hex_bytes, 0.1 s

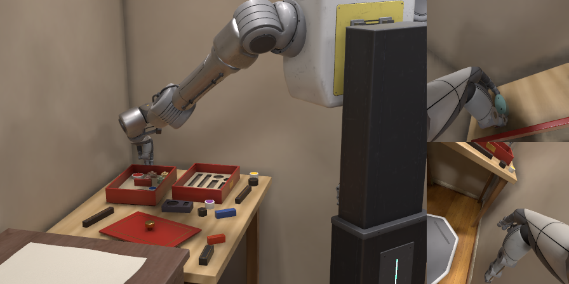R 455 753 1793, 11 99 -8, -76 13 63, 104, tips 9 -10 133, 25 112 135, 7 113 135, -11 113 131. L -244 693 2028, 10 99 1, -2 1 -100, 33, tips 13 -14 134, 17 -78 135, 7 -48 80, -11 -43 71. Base. Camera 1519, -1 29 96, 100 2 0

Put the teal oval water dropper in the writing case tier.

8008008008008008000008008008008008008008008008008008008007FC7F97F6800800800D6D8008008008008008008008007EC800800800800800800
